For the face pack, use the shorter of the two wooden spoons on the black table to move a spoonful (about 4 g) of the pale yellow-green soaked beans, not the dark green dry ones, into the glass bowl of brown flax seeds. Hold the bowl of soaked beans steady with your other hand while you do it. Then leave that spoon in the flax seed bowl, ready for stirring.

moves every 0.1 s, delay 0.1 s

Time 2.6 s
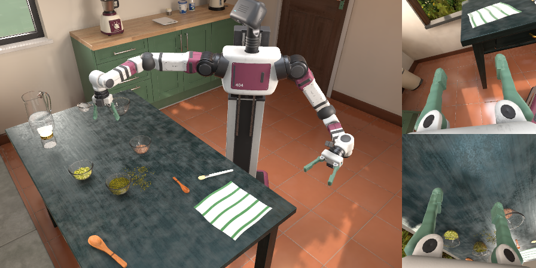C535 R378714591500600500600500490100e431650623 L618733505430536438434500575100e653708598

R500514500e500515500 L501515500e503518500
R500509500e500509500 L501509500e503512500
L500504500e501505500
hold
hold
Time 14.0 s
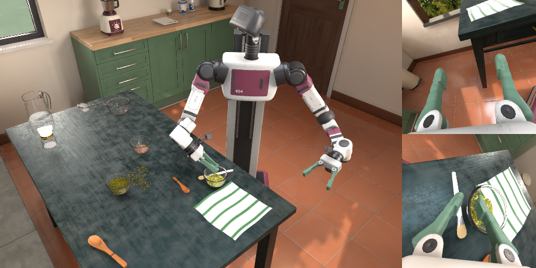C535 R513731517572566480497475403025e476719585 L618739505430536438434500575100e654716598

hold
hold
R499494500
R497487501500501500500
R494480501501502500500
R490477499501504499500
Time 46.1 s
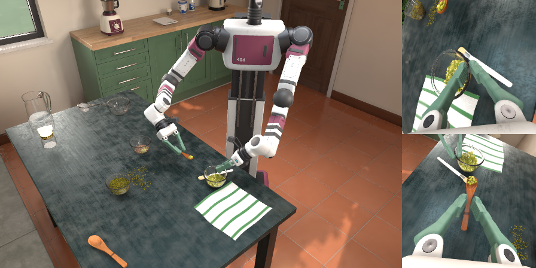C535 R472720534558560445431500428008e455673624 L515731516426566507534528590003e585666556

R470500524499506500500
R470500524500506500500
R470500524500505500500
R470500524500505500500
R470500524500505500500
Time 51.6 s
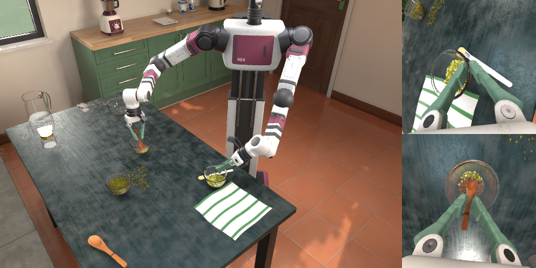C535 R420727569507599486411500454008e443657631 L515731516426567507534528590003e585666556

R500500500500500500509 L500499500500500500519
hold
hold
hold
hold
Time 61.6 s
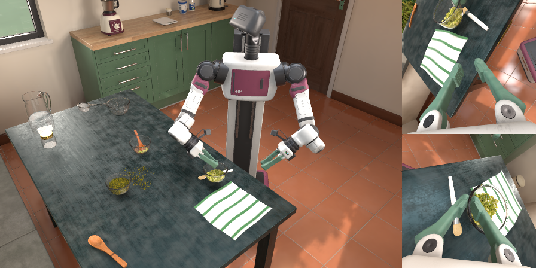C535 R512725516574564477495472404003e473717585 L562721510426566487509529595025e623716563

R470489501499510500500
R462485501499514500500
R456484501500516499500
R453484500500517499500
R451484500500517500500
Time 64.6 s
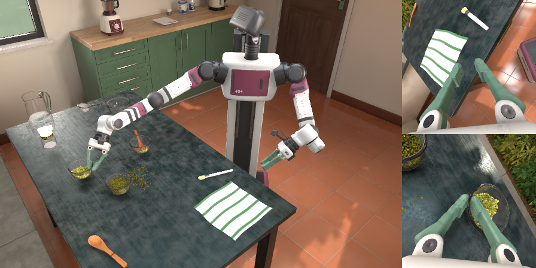C535 R376731515474565429404475513003e441687591 L562721510426566487509529595025e624716563

hold
hold
hold
hold
hold
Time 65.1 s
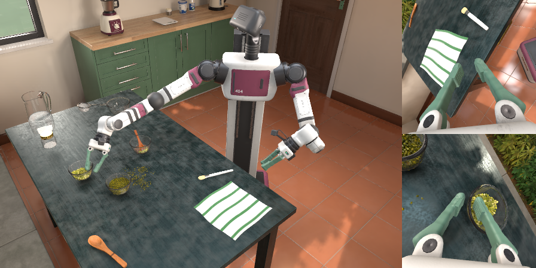C535 R377731514474565429404475513024e441687590 L562721510426566487509529595025e623716563

hold
hold
hold
hold
hold
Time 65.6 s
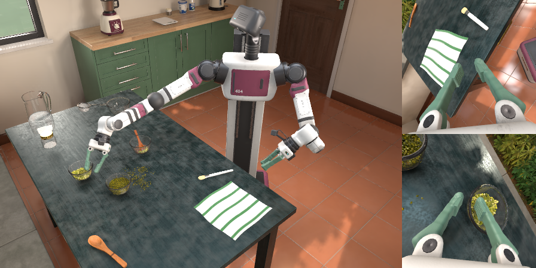C535 R377731514474565429404475513025e441687590 L562721510426566487509529595025e623716563

hold
R501493502
R501485503500501501500
R502477505
R503470508
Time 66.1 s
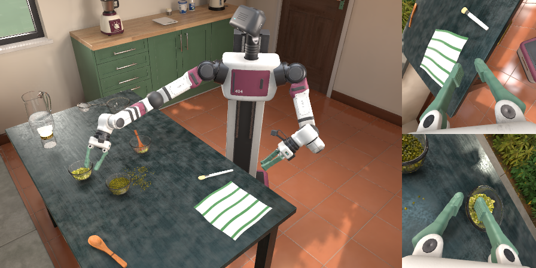C535 R377727515473565429404474513025e440687593 L562721510426566487509529595025e623716563

R505464513
R507460518
R509460522
R510463523
R509471518
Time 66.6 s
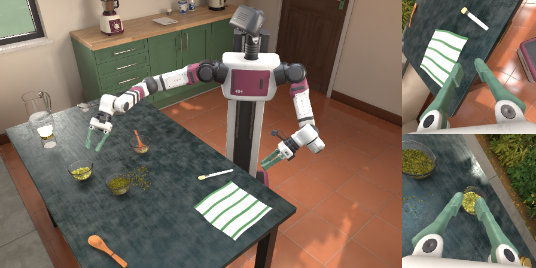C535 R380705526472565429405474514025e432672616 L561721510426566487509529595025e623716563

R506480512
R502490506
hold
R500500500
hold
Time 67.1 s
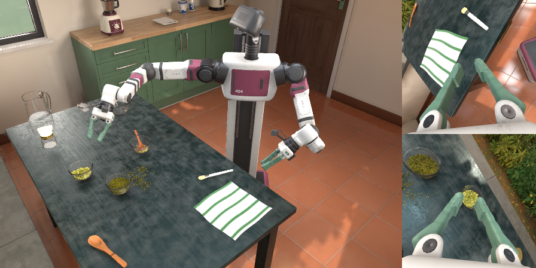C535 R382700529473565429404474513025e431662621 L562721510426566487509529595025e624716563

R500499500500500500540 L500500500500500500540
R500499500500500500540 L500500500500500500540
R500500500500500500540 L500500500500500500540
R500500500500500500540 L500500500500500500540
R500500500500500500540 L500500500500500500540
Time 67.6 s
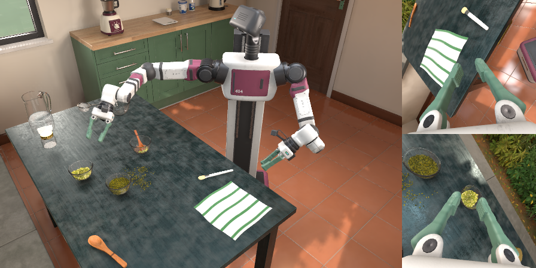C535 R382700529473565429404474513043e431662621 L562721510426566487509529595034e623716563

R500500500500500500540 L500500500500500500540
R500500500500500500540 L500500500500500500540
R501500500500500500539 L500500500500500500540
L500500500500500500540
hold
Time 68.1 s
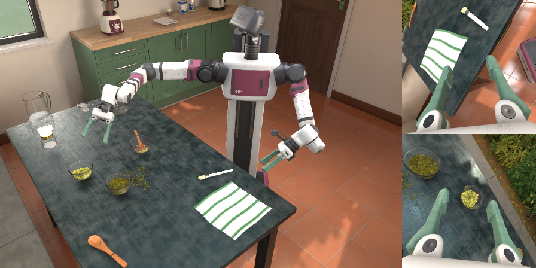C535 R382700529473565429404474513088e431662621 L562721510426566487509529595078e623716563

hold
hold
hold
hold
hold
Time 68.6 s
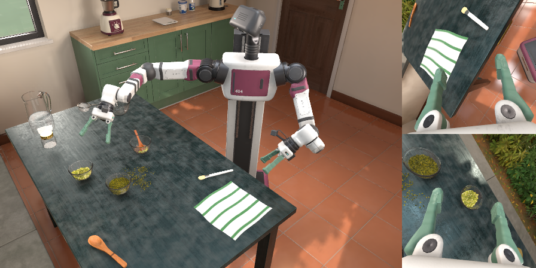C535 R382700529473565429404474513100e431662621 L561721510426566487509529595100e623716563

hold
hold
hold
hold
hold
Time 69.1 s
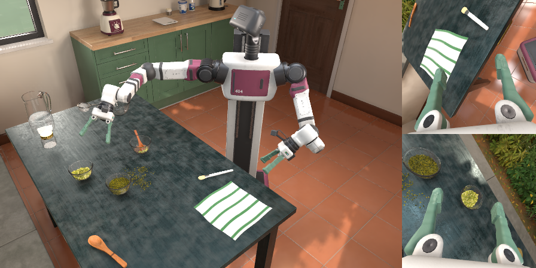C535 R382700529473565429404474513100e431662621 L561721510426566487509529595100e623716563

hold
hold
hold
hold
hold
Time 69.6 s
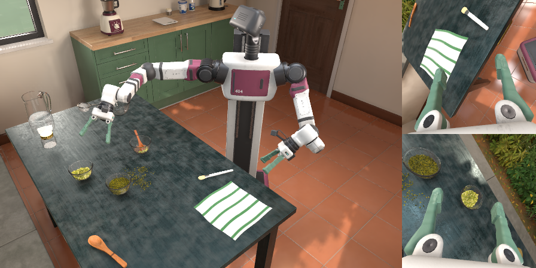C535 R382700529473565429404474513100e431662621 L562721510426566487509529595100e623716563

hold
hold
hold
hold
hold
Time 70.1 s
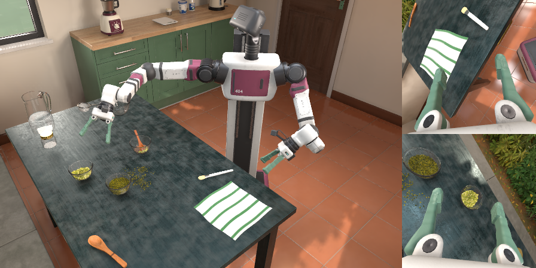C535 R382700529473565429404474513100e431662621 L562721510426566487509529595100e623716563

hold
hold
hold
hold
hold
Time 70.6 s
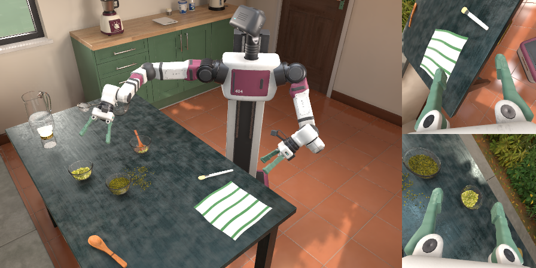C535 R382700529473565429404474513100e431662621 L562721510426566487509529595100e623716563

done
